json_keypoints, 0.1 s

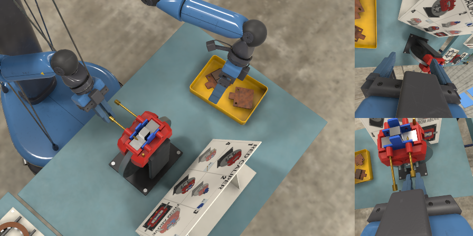R 471 -71 261, 64 0 -77, 0 -100 0, 13. L 683 199 306, -2 -51 -86, 23 -84 49, 94. Base. Camera 950 -411 1716, -20 30 -93, 77 64 4
{"right": {"points": [394.3, -71.1, 353.0, 471.0, -54.9, 260.7, 471.0, -87.5, 260.7]}, "left": {"points": [685.2, 260.0, 409.2, 696.3, 151.3, 333.8, 669.9, 246.7, 277.9]}, "base": [0.0, 0.0, 0.000]}

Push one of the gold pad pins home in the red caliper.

{"right": {"points": [416.7, -71.0, 352.0, 494.2, -60.9, 260.4, 494.2, -81.3, 260.4]}, "left": {"points": [687.2, 260.2, 407.8, 698.1, 151.4, 332.4, 671.7, 246.8, 276.6]}, "base": [-0.3, 0.0, 0.000]}
